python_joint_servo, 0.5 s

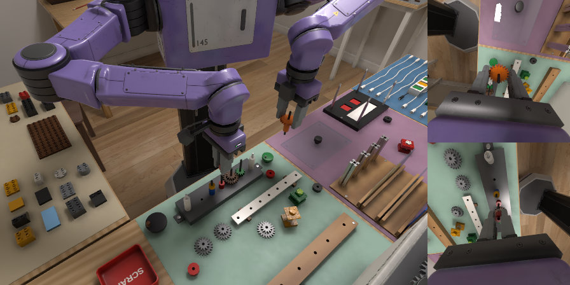R joints 87 41 87 112 -61 -104 -5, 442 -105 914, 0 0 -100, -94 -33 0, 15. L joints 126 35 57 123 -47 -79 27, 386 98 965, 0 0 -100, 95 33 0, 42. Torso joints 747. Base. Camera 829 -254 1404, -67 22 -71, 31 95 0
right.servo_j([1.517, 0.711, 1.516, 1.956, -1.073, -1.813, -0.090])
right.gripper.move(0.015)
left.servo_j([2.200, 0.612, 0.993, 2.154, -0.828, -1.370, 0.467])
left.gripper.move(0.042)
torso.move(0.747)
base.move(0.000, 0.000, 0.000)

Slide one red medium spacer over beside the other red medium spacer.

right.servo_j([1.467, 0.708, 1.516, 1.944, -1.130, -1.791, -0.106])
right.gripper.move(0.000)
left.servo_j([2.206, 0.613, 0.996, 2.154, -0.817, -1.377, 0.466])
left.gripper.move(0.032)
torso.move(0.744)
